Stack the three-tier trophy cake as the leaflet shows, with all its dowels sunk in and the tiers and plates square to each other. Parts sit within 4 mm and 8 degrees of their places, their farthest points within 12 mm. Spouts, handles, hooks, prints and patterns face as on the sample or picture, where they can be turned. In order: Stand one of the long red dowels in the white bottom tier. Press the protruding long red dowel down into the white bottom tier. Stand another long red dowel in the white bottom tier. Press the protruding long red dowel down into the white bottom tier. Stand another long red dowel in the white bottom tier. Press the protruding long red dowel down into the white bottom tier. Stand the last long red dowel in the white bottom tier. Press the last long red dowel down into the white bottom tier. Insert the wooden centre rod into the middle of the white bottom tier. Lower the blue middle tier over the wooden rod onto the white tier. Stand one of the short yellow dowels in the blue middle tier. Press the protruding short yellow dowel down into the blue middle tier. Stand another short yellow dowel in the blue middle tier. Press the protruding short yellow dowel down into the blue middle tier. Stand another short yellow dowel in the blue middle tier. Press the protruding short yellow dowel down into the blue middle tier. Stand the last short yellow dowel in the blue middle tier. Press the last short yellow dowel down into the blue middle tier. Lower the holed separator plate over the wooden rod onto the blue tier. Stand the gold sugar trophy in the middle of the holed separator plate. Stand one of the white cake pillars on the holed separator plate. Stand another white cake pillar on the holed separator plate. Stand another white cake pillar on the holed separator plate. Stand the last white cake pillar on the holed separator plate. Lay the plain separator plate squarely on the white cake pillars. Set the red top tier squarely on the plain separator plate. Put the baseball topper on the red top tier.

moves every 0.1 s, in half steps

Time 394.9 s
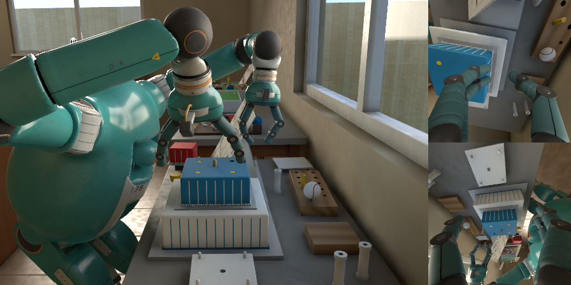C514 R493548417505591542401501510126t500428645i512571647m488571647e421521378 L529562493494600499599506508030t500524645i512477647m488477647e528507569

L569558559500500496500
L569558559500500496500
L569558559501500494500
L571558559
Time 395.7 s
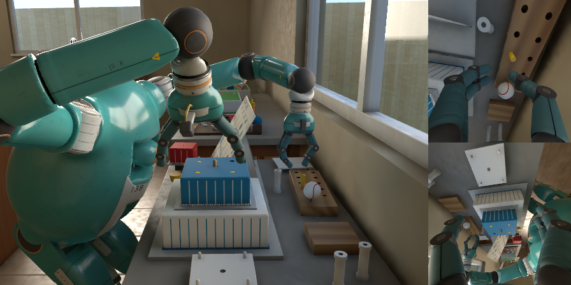C514 R493548417505591542401501510126t500428645i512571647m488571647e421520378 L560587518499600499600501508030t500524645i512477647m488477647e530522588

L537530529e499508512
L522518519
L509506507
L504504502
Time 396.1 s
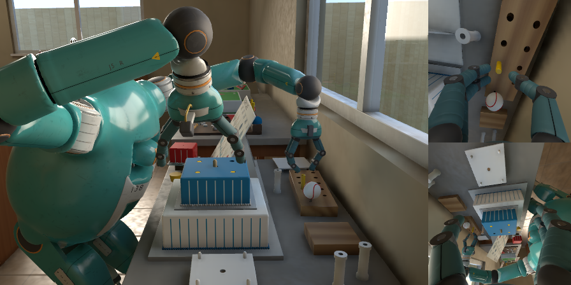C514 R493548417505591542401500510126t500428645i512571647m488571647e421520378 L565591523500600499600500508030t500524645i512477647m488477647e530523590

L500500500
hold
L500500500t500496500i500505500m500505500
L502508498t500495500i500506500
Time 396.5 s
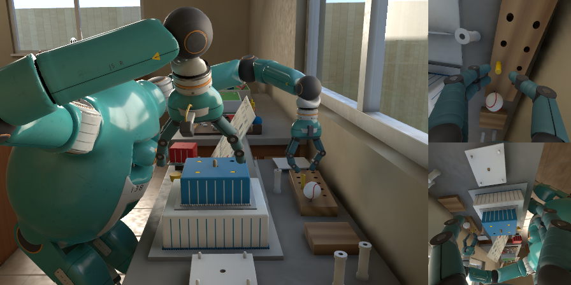C514 R493548417505591542401500510126t500428645i512571647m488571647e421520378 L566591523500600499600500509029t500524645i512478647m488478647e530523590

L502520496i500506500m500505500
L500526496t500495500i500506500m500506500
L500528498502502498500t500495500i500506500m500505500
L500526500t500495500i500506500m500506500
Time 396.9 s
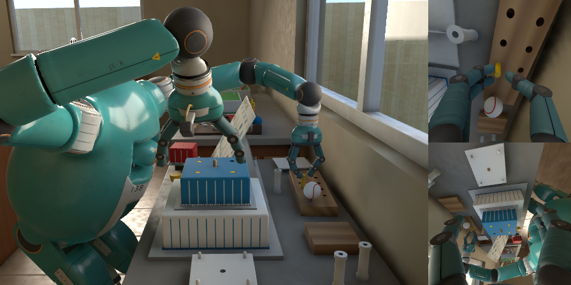C514 R493548417505591542401500510126t500428645i512571647m488571647e421520378 L566596522500600500600500508016t500518645i512485647m488484647e531526588

L500520500500500500500t500495500i500506499m500506499
Lt500495500i500506499m500506499
Lt500495500i500506500m500505500
L500500498t500495500i500505500m500504500
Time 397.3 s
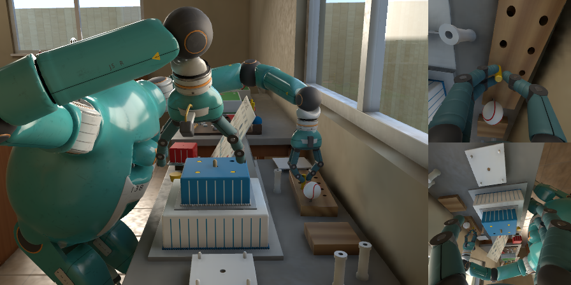C514 R493548417505591542401500510126t500428645i512571647m488571647e421520378 L566599522500600500600500508004t500512646i512491647m488490646e531527588

Lt500499500i500501500m500499500
Lt500497498i500502498m500502498
Lt500494496i500504497m500505497
Lt500492496i500506497m500507497
